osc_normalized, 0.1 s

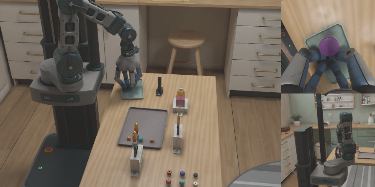R 76 348 823, 0 0 -100, 89 46 0, 21, tips 0 -20 157, 20 0 157, 0 20 158, -20 0 157. Base. Camera 1625 594 1791, -83 -10 -54, -11 99 -2

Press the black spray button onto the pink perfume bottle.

[0.000, 0.000, 0.000, 0.000, 0.000, 0.000, 0.74, 0.000, 0.000, 0.000, 0.000, 0.000, 0.000, 0.000, 0.000, 0.000, 0.000, 0.000, 0.000, 0.000, 0.000, 0.000]
